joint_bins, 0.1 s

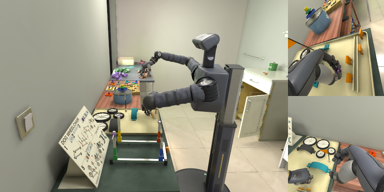R joints 118 82 -104 105 111 -58 25, 511 -331 1126, -5 50 -87, 100 9 0, 27, tips 15 25 125, 24 68 125, 6 67 125, -10 40 66, -22 39 60. L joints 74 3 -102 91 42 -54 59, 456 -168 835, 0 0 -100, -68 73 0, 10, tips 15 -33 125, 24 -57 126, 6 -60 125, -10 -40 62, -21 -40 56. Torso joints 693. Base. Camera 253 1254 1523, 16 -93 -35, -99 -17 1

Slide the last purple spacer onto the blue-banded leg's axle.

128 128 128 128 128 128 128 74 128 128 128 128 128 128 128 128 128 128 128 128 128 128 128 131 128 130 130 131 125 127 0 128 128 128 128 128 128 128 128 128 128 128 127 128 128 128 128 128 128 128
